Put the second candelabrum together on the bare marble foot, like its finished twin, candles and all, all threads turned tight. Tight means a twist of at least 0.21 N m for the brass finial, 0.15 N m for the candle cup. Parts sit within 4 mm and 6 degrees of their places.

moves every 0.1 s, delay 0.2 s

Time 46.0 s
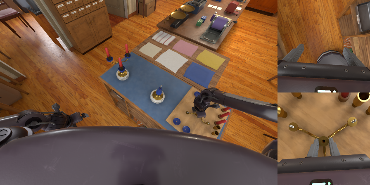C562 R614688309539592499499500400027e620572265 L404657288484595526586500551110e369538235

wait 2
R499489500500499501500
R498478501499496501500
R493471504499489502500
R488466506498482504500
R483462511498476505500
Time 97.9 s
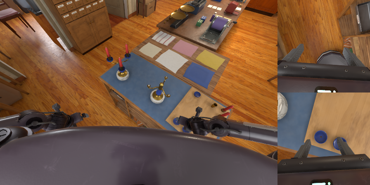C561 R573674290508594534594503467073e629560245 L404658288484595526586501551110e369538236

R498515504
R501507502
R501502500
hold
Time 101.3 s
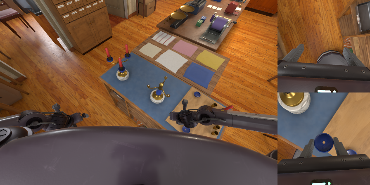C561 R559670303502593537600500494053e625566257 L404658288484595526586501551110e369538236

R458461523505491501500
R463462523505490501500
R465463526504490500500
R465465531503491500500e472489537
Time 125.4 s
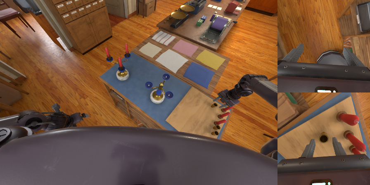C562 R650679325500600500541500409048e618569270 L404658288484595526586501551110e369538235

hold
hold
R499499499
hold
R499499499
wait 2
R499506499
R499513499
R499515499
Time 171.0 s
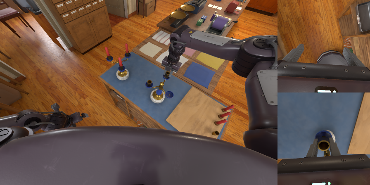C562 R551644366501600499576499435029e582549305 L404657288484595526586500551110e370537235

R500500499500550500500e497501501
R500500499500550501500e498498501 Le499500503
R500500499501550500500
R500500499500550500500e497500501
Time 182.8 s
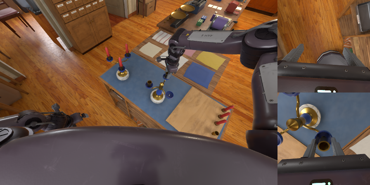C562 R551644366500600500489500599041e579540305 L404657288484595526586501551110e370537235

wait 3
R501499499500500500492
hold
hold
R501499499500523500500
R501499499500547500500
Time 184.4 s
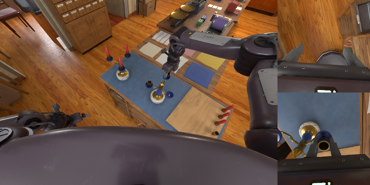C562 R551644366501600500577499563030e582548304 L404657288484595526586500551110e370537234

R500499498500554500500
R500499498500554500500e496501501
R500499498500555500500e495497503
R500499498500555500500
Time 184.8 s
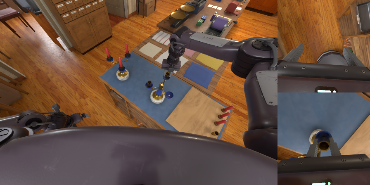C562 R551645366501600499597499476030e582550304 L404658288484595526586500551110e370537235

R500499498500554500500e497501502
R500499498500554500500
R499499498500555500500e497500502
R499499498500555500500e497500501
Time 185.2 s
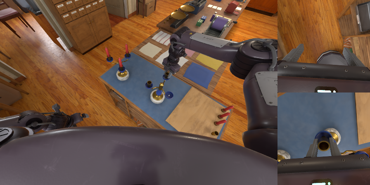C562 R551645366500600499548499412030e582550304 L404658288484595526586500551110e370538235

R499499498500555500500e498503501
R499499499500555500500e497503500
R499499499500554500500e496501502
R499499499500555500500e497502501
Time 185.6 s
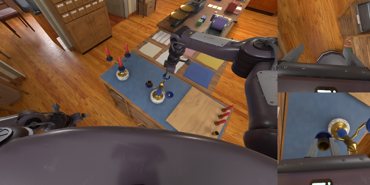C562 R551644366500600499467499406030e583550304 L404657288484595526586501551110e370537235

R499499499500555500500e497501501
R500499499501554500500e500502500
R500499499501555500500e500500500
R500499499500551500511
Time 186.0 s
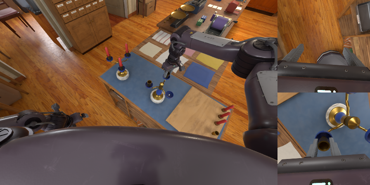C562 R551645366500600499408499461030e583550304 L404657288484595526586500551110e370537235

R500499499500532500500
R500499499500512501500
hold
hold
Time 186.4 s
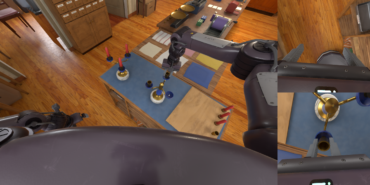C562 R551645366500600500404500528030e583552304 L404658288484595526586500551110e370537235

hold
R502500499
hold
hold
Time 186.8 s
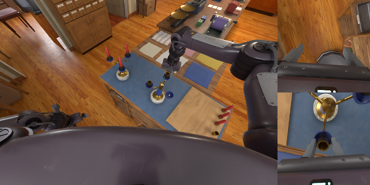C562 R550645366499600500405499530041e584552304 L404658288484595526586500551110e370537235

hold
R501499498501477500500e497493503
R501499498501454500500
R501499499500447500500
R501500498500446500500
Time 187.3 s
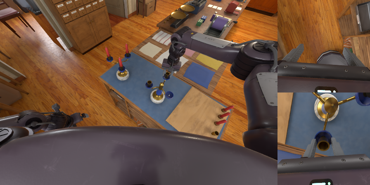C562 R551645366499600500401499516041e583551304 L405658288484595526586500551110e370538235

R500499499500445500500e490488503
R501499499500445500500
R501498498501446500500
R501499498501446500500
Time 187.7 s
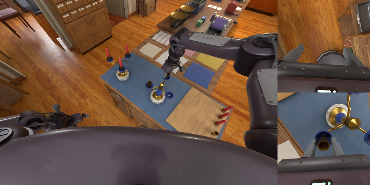C562 R550645366499600499421499439041e581546305 L404658288484595526586500551110e370538235

R501500498500445500500e493497502
R501499499500445500500e494500502
R501499499500446500500e498501501
R501500499500446500500e498503501
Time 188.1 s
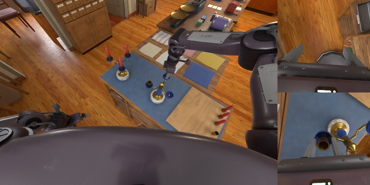C562 R551645366500600499492499400041e579542305 L405658288484595526586500551110e370537235

R501500498500446500500e497502501
R501499498500446500500e498503501
R501499499500445500500e499502501
R502500499500445500500e498501501
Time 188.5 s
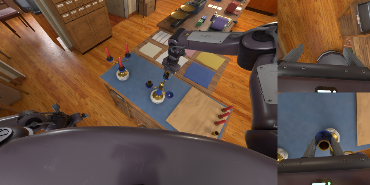C562 R551645366501600499568499427041e579542305 L405658288484595526586500551110e370537235

R501499499500446500500e498501501
R501499499500446500500
R501499499500445501500e500500500
R501499499500445501500e500502500
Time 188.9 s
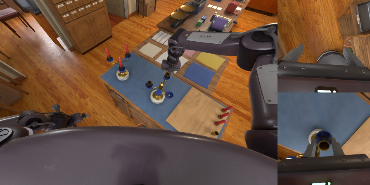C562 R551645366501600500600499501041e579542305 L405658288484595526586500551110e370538235

R501500498500446500500e501501500
R501499499501446500500e501502500
R500499499500445500500
R501500498500445500500e497500501
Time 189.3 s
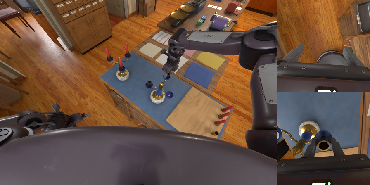C562 R551645366501600500566499575041e580541305 L405658288484595526586500551110e370537235

R501499499500445500500
R501500498500449500460
R500498499500468500500
R501499498500489500500
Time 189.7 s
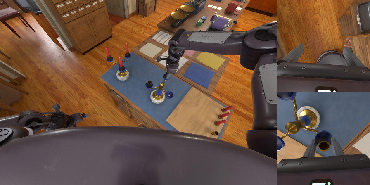C562 R551645366500600501489499599041e580540305 L405658288484595526586500551110e370538235

hold
hold
hold
hold
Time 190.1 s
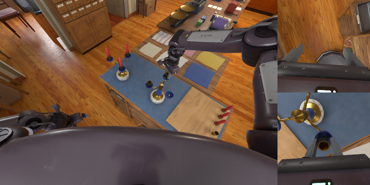C562 R551645366500600501461499592030e579538305 L405658288484595526586500551110e370538235

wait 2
R501500499500522500500
R501500499500545500500
R501500499500554501500
R501500499500552501500
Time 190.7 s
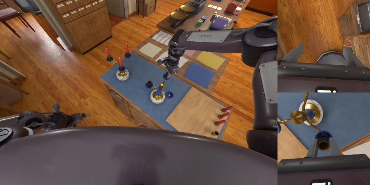C562 R551645366500600501474499597029e579539305 L405658288484595526586500551110e370538235

R501500498500539500500
R501500498500525500500
R501500498500519500500
R501500498500518500500
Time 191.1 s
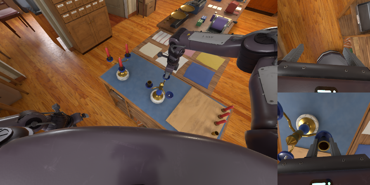C562 R551645366500600501545499589029e581544304 L405658288484595526586500551110e370538235

R501500498500518500500
R501500498500518500500
R501500498500518500500
R501500498500518500500
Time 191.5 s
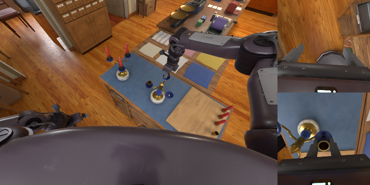C562 R551645366501600500568499573029e582546304 L405658288484595526586500551110e370538235

R501500498500517500500
R501499498500497500500
hold
hold
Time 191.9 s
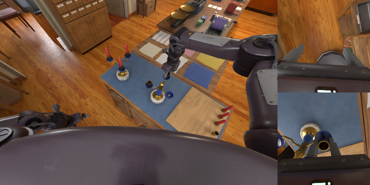C562 R551645366501600500586499552029e582548304 L405658288484595526586500551110e370538235

hold
hold
R501499498500522500500
R501499498500545500500
R501499498500552500500e498507500
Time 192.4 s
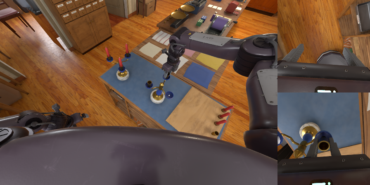C562 R551645366501600500581499559029e582548304 L405658288484595526586500551110e370538235

R501499498501553500500e497502501 Le500502502
R501499498501553500500e498501501
R501499498500553500500e496501501
R500499498500553500500e496503501
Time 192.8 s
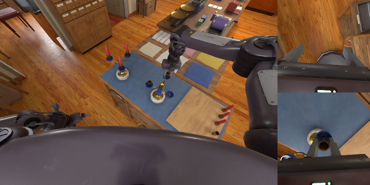C562 R551644366501600500599499490029e583549304 L404657287484595526586501551110e370537234

R500499498500553500500e496501501
R500499497500553500500e497501500
R500499498501550500500e498500501
R500499498500538500500
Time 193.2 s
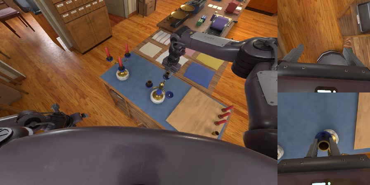C562 R551644366501600500561499421029e583549304 L404657288484595526586501551110e370537234

R500499498500525500500e495498501
R500499498500519500500
R500499498500517500500
R500499498500517500500
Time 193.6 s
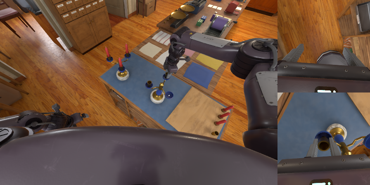C562 R551645366501600500507499400029e582550304 L404658288484595526586500551110e370538235

R500499498500520500500e497501501
R500499498500532501500e498498501 Le500503500
R500499498501543500500e498498501
R500499499500537500500
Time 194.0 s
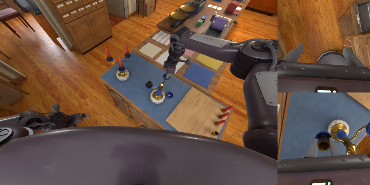C562 R551644366501600499479499402029e582550304 L404657288484595526586500551110e370537235

R500499499500525500500e496502501
R500499499500519500500
R501499498500518500500
R501499498500518500500e499500500
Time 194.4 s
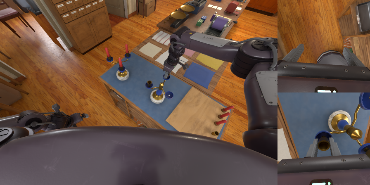C562 R551644366500600499434500425030e582549304 L404657288484595526586500551110e370537235

R501499497500521500500e499497501 Le499500505
R501499498500533500500
R500499499500546500500e497501502
R501499498500500500500e496502501 L500499499e500502502
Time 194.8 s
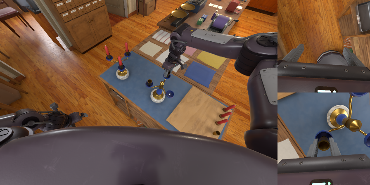C562 R551642366500600499415500447030e583547304 L404655288484595526586500551110e370535234

Re498503501 L500498498
hold
hold
hold
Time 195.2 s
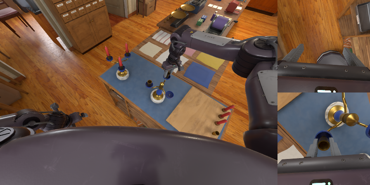C562 R551644366500600499408500460029e583549304 L404656288484595526586500551110e370536235

R500500499500503500500
R500500499501520500500e498498502
R500500499501538500500
R499499499501546500500e498501501
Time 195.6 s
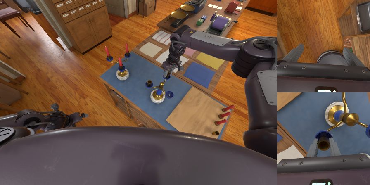C562 R551644366500600499406500465030e582550304 L404656288484595526586500551110e370536235

R499499498501545500500
R499499498501528500500
R498499498500510501500
L500499499
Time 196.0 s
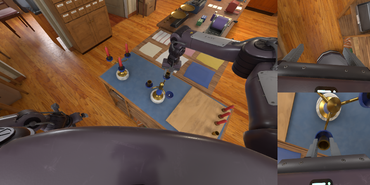C562 R551644366501600500403501526030e583550304 L404657288484595526586501551110e370536235

hold
R500499499500500500500
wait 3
R501499499
hold
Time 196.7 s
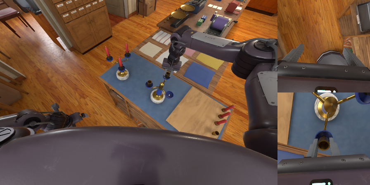C562 R551644366501600500404501529030e583550304 L404656288484595526586500551110e370536235

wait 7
R501499499500500500511
hold
hold
hold
hold
hold
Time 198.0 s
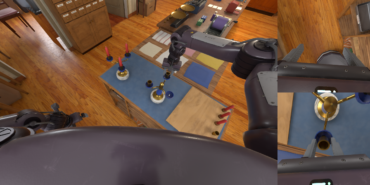C562 R551644366501600500404501529041e583550304 L404656288484595526586500551110e370536235

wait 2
R500490498501501500500
R499479498501501501507e503486499
R502473494500499501500e505477497
R507473488500496500500e510477493 Le499502501
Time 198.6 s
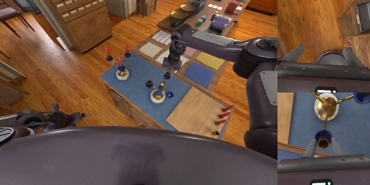C562 R551641366500600501405500530041e584550303 L404656288484595526586500551110e370536235

R514480478501492500500e524483487
R521489468501489500500
R529501457501485499500
R533507451502482500500
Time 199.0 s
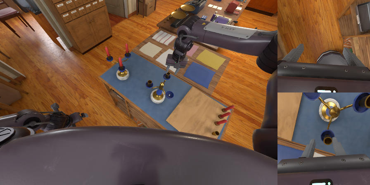C562 R555631359500600502402500522048e591540300 L405657288484595526586500551110e370536235

R534514448502480500500
R534518447502479499500e538505459
R534521447501480498500e533509458
R534522448501480498500
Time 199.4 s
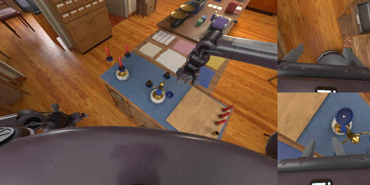C562 R567634341500600505400500498048e611540284 L404656288484595526586500551110e370536235

R535524448500479497500
R535524448500478497500
R535524448500476497500
R536523449499474497500e513515440
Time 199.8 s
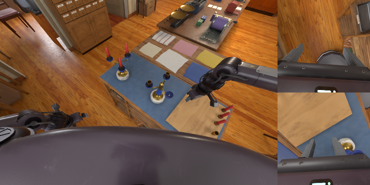C562 R584646316502600506407505463048e625545263 L404657288484595526586500551110e370537236

R536520453498472497500
R536516458497470497500
R535512465497469498500
R534510471497469499500
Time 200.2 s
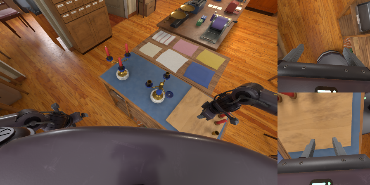C561 R597654297504600506426507433048e630550238 L404656288484595526586500551110e369536236

R534509474497468499500
R535509476497468499500
R532510479497469499500
R528511482498469499500
